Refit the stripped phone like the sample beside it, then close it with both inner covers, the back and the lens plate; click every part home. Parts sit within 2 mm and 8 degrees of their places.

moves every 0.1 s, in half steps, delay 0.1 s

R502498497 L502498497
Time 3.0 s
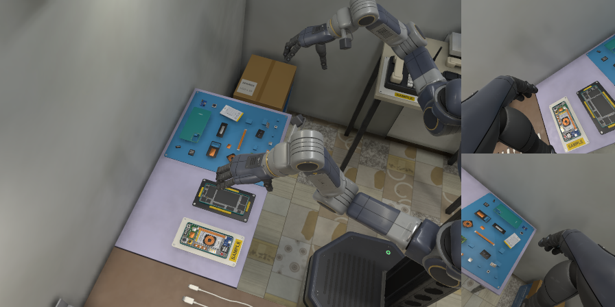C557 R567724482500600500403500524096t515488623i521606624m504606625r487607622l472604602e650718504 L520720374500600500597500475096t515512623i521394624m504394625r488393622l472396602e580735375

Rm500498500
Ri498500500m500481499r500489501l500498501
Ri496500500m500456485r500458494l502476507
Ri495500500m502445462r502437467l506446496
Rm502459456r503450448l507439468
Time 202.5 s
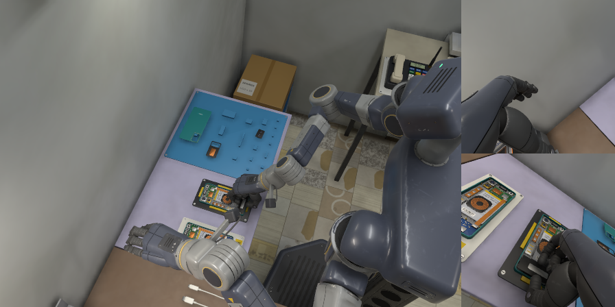C557 R523799397496599487404500527009t518529606i518562608m507544571r490540563l478539557e589752466 L473718330477597512585526454096t515512623i521394624m504394625r488393622l472396602e547715257

hold
hold
hold
R503498502
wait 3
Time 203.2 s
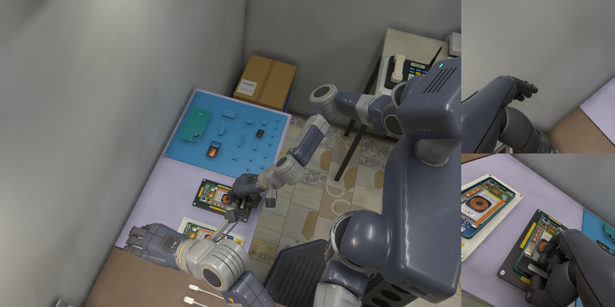C557 R523799397496599486404500527009t518529606i518562608m507544571r490540563l478539557e589752466 L473718330477597512585526454096t515512623i521394624m504394625r488393622l472396602e547715257

R502502501
R502506501502502501500
hold
R503500500500500500500
Ri500499500
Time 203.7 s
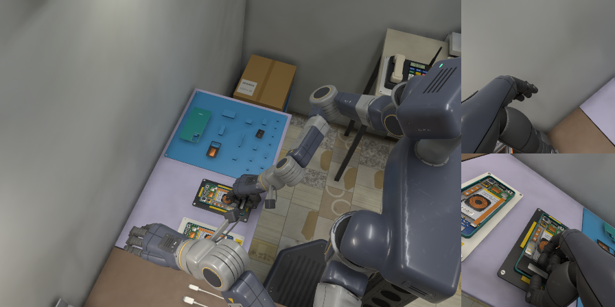C557 R523800397496599487404500528009t518529606i518562608m507544571r490540563l478539557e589752466 L473718330477597512585526454096t515512623i521394624m504394625r488393622l472396602e547715257

Rt500499500i500501500
Rt500497500i500502500
Rt500496501i500504500
Rt500499500i500505500
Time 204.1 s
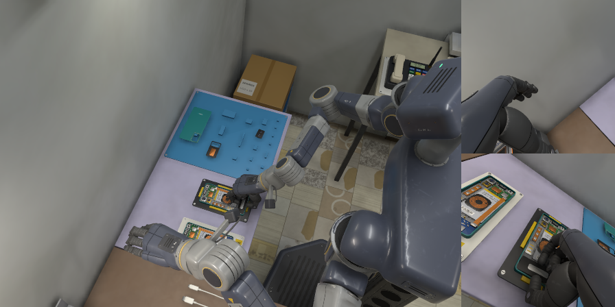C557 R523800397496599487404500528010t518528606i518563608m507544571r490540563l478539557e589752466 L473718330477597512585526454096t515512623i521394624m504394625r488393622l472396602e547715257

Rm500500502r500500502l500500502
Ri499502500
Rt499500500m500500503r500500502
Rr500500502l501500501
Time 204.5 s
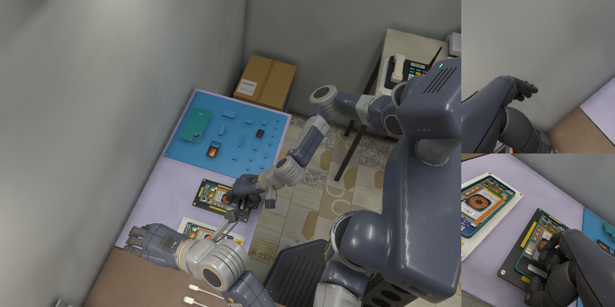C557 R523800397496599487404500528014t518527606i517568608m507544573r490540565l478539558e589752466 L473718330477597512585526454096t515512623i521394624m504394625r488393622l472396602e547715257

Rl501500501
hold
R502498501
R502492501
R502482504
R496474515
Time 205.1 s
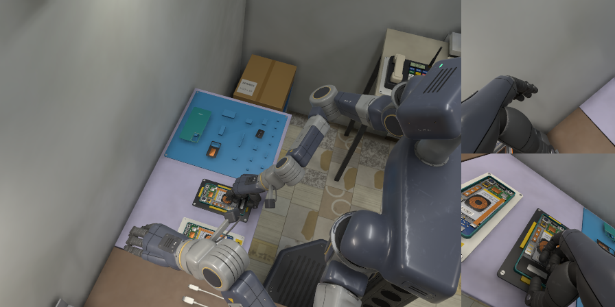C557 R523800397496599487404500528014t517526606i517568608m507544574r490540566l479539559e589752466 L473718330477597512585526454096t515512623i521394624m504394625r488393622l472396602e547715257

R489468532497500500500t500495500i500504500e506480522
R478468556494500501500t500494500i500505499e520472537
R468472581493502502500e532470544
R460482597493502502500
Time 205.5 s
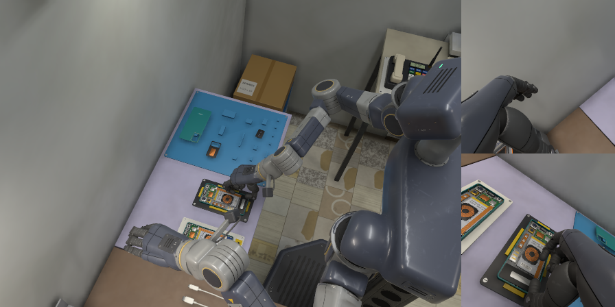C557 R521794402496599486404500528018t517524606i517570608m507544574r490540566l479539559e591748471 L473718330477597512585526454096t515512623i521394624m504394625r488393622l472396602e547715257

R454494608493502502500
R452498611492502504500e541476533
R454500613490502503500e530474527
R457498605492502504500e519476522
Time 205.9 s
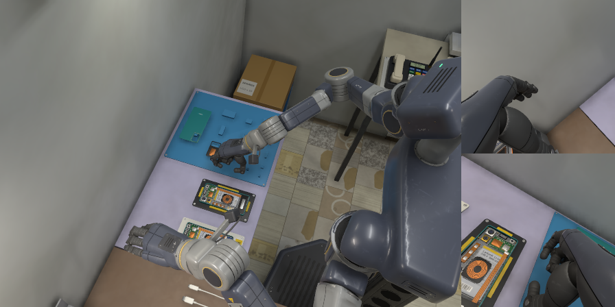C557 R509791427494598480404500529023t517520606i517573607m507544574r490540566l479539559e600742480 L473718330477597512585526454096t515512623i521394624m504394625r488393622l472396602e547715257

R462498591493502502500
R473504567496502502500
R482508544498502503500
R493506522
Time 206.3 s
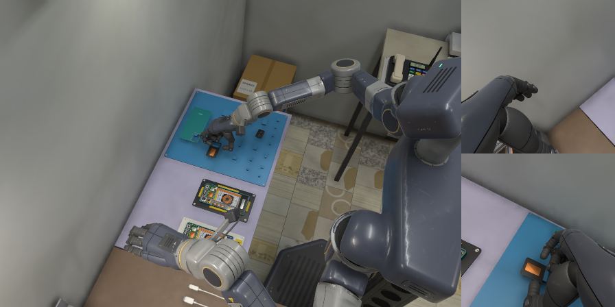C557 R500792447492596475405500530023t517520606i517573607m507544574r490540566l479539559e603738483 L473718330477597512585526454096t515512623i521394624m504394625r488393622l472396602e547715257

hold
R503498500500500500500
hold
hold
hold
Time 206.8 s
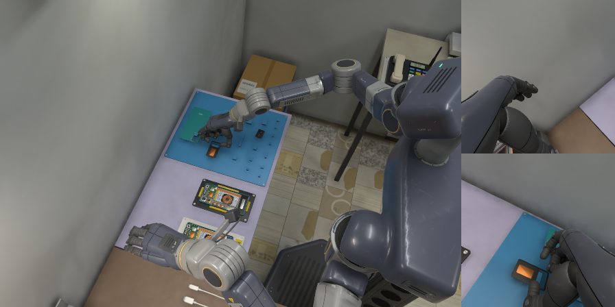C557 R499792450491596474405500531023t517520606i517573607m507544574r490540566l479539559e603738483 L473718330477597512585526454096t515512623i521394624m504394625r488393622l472396602e547715257

R503500500
hold
R502502497
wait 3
R500516500
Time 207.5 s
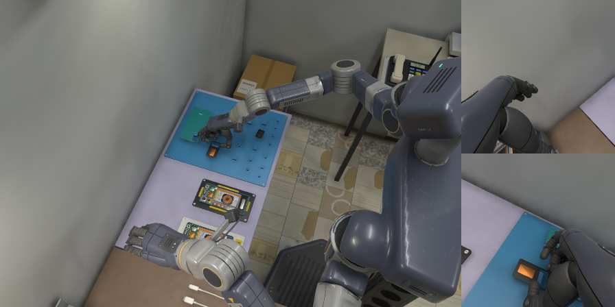C557 R499793449491596474405500531023t517520606i517573607m507544574r490540566l479539559e603739483 L473718330477597512585526454096t515512623i521394624m504394625r488393622l472396602e547715257

R496532499
R496534499e492510491
R500528500
R502518501
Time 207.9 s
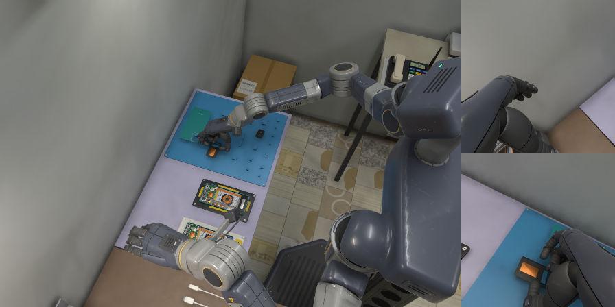C557 R498798449492596474405500531023t517520606i517573607m507544574r490540566l479539559e602741481 L473718330477597512585526454096t515512623i521394624m504394625r488393622l472396602e547715257

R503510500
R503504500
hold
hold
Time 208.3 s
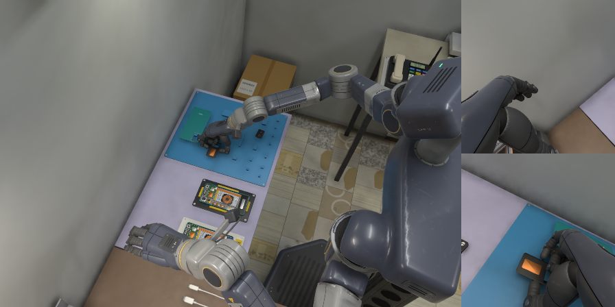C557 R498801449492596474405500531023t517520606i517573607m507544574r490540566l479539559e602742481 L473718330477597512585526454096t515512623i521394624m504394625r488393622l472396602e547715257

Rt500505500i500496501
hold
Ri500495500
Rt500498500i500499500
Rt500499500i500499499m500500499r500500498l500500499
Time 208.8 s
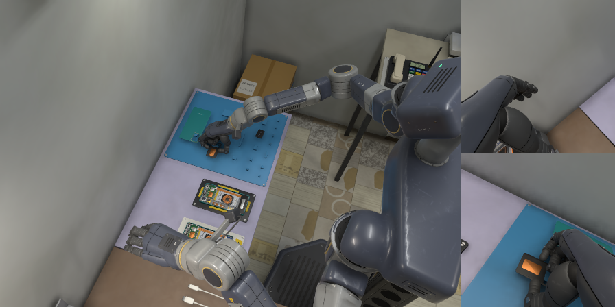C557 R498801449491596474405500531018t517523606i517570608m507544574r490540566l479539559e602742481 L473718330477597512585526454096t515512623i521394624m504394625r488393622l472396602e547715257

Rt500500499i500499499m500500498l500500498
R503496500t500501500m500500497r500500497
R503490500i500499500r500501498l500500498
R502482501t500501500
R502476501i500499500m500500499
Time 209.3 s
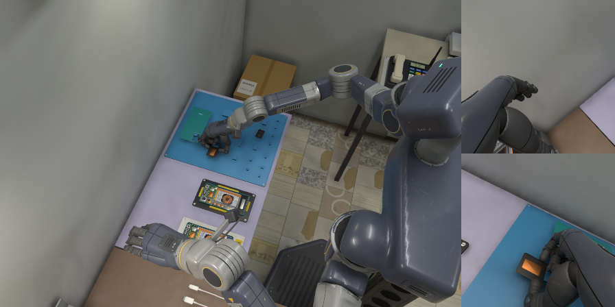C557 R498800449492596474405500531018t517523606i517569607m507544571r490540563l478539557e602742481 L473718330477597512585526454096t515512623i521394624m504394625r488393622l472396602e547715257

R502478501t500501500i500498500
R503484500
R503490500
hold
